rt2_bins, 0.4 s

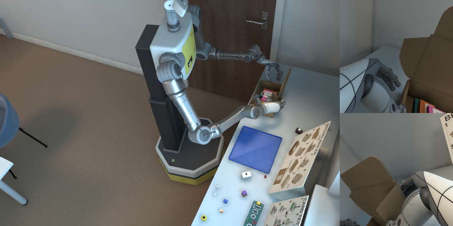R 622 22 938, 5 90 -42, 100 -6 -1, 41, tips 13 18 134, 25 79 136, 7 73 135, -12 72 131. L 590 238 867, 27 -66 -70, -91 -41 4, 39, tips 14 -23 134, 25 -79 135, 7 -78 135, -11 -79 131. Base. Camera 620 -1324 2587, -29 54 -79, 94 29 -15

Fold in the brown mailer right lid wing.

0 134 131 126 128 127 110 189 128 136 127 128 123 127 128 129 127 128 128 128 128 128 128 128 128 128 155 128 128 128 128 128 128 128 128 128 128 128 128 128 128 128
